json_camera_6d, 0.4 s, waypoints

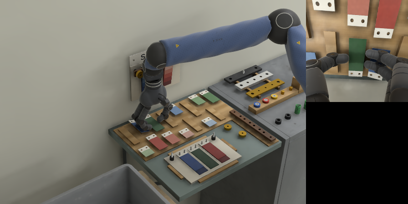R 1 85 1985, 0 82 57, -81 34 -48, 37, tips 0 -31 159, 15 29 160, -15 29 160. Base. Camera 1225, 0 -82 -57
{"arm": {"position": [0.001, 0.085, 1.985], "rotation": [0.584, 0.462, -0.668, -0.812, 0.337, -0.477], "gripper": 0.037, "thumb": [0.000, -0.031, 0.159], "index": [0.015, 0.029, 0.160], "middle": [-0.015, 0.029, 0.160]}, "base": [0.000, 0.000, 0.000]}

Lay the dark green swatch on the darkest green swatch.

{"arm": {"position": [0.001, 0.085, 1.985], "rotation": [0.584, 0.463, -0.667, -0.812, 0.338, -0.476], "gripper": 0.026, "thumb": [0.000, -0.025, 0.159], "index": [0.015, 0.024, 0.160], "middle": [-0.015, 0.025, 0.160]}, "base": [0.000, 0.000, 0.000]}
